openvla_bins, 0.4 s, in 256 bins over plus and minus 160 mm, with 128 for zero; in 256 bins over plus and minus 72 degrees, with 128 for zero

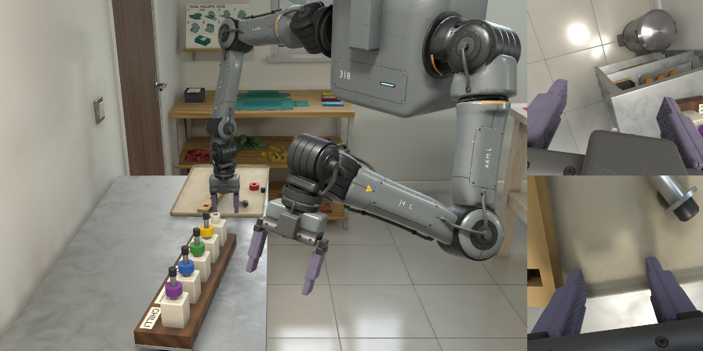R -126 116 1827, 1 93 36, 100 1 -5, 60. L 28 170 935, -26 95 16, -89 -30 33, 94. Camera 1640, -1 -93 -36

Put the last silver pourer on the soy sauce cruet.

129 135 109 128 127 128 163 128 128 128 128 128 128 255
